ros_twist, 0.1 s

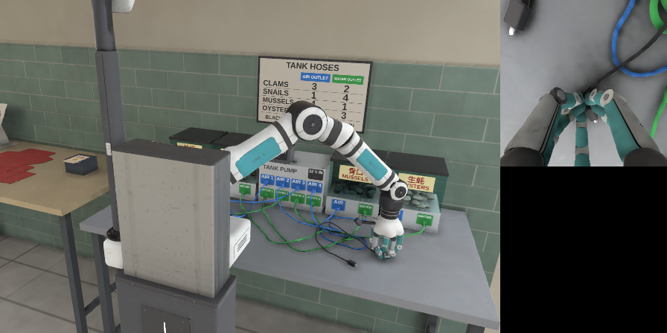R 435 -504 13, 0 -1 -100, 74 -67 1, 13, tips 0 -11 144, 11 -1 145, 14 14 143, -11 8 145, -4 -1 141. Base. Camera -838 -469 751, 88 32 -34, 35 -94 2

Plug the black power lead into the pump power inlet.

twist: {linear: {x: 0.000, y: 0.000, z: 0.000}, angular: {x: 0.00, y: 0.00, z: 0.00}}
gripper: {position: 0.035}
thumb: {thumb_x: 0.000, thumb_y: -0.091, thumb_z: 0.024}
index: {index_x: 0.107, index_y: -0.034, index_z: 0.030}
middle: {middle_x: 0.041, middle_y: 0.055, middle_z: 0.025}
ring: {ring_x: -0.062, ring_y: 0.090, ring_z: 0.033}
little: {little_x: -0.103, little_y: -0.038, little_z: 0.028}
cmd_vel: {linear: {x: 0.000, y: 0.000}, angular: {z: 0.00}}
